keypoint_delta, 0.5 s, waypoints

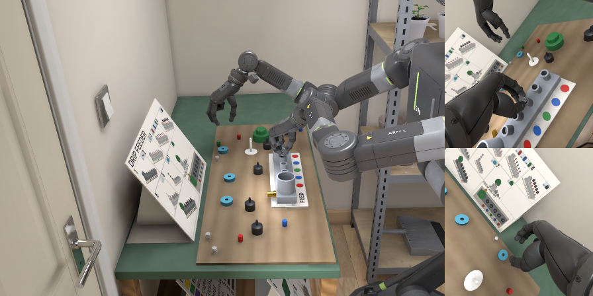R -41 697 1458, 0 100 0, -96 0 -29, 37, tips 15 21 124, 24 73 126, 7 73 125, -10 40 66, -21 39 60. L 150 750 1307, 0 100 0, 88 0 -48, 3, tips 15 -37 124, 25 -58 126, 6 -53 124, -10 -43 56, -22 -42 51. Base. Camera 843, -3 49 87, 100 7 0

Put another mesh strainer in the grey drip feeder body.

R500500500504500501495500498t500500500i500500500m500500500r499500500l500500500 L500506500497501502505501498t503488496i497512495m500501499r500500500l501500500 B500500500
